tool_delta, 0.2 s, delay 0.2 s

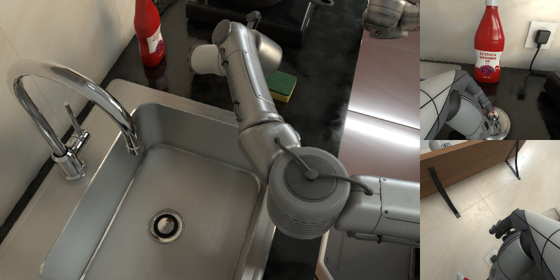R 149 405 695, -97 17 -19, -23 -29 93, 104, tips 9 -10 133, 25 112 135, 7 113 135, -11 113 131. L -11 663 658, 0 79 62, 100 0 0, 5, tips 16 -36 134, 17 -67 135, 7 -47 76, -11 -44 68. Camera 1588, 0 85 53, 100 0 0

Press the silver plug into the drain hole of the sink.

R500500500500500500500 L505500492500500500495t501486496i502514496m500500495r500499496
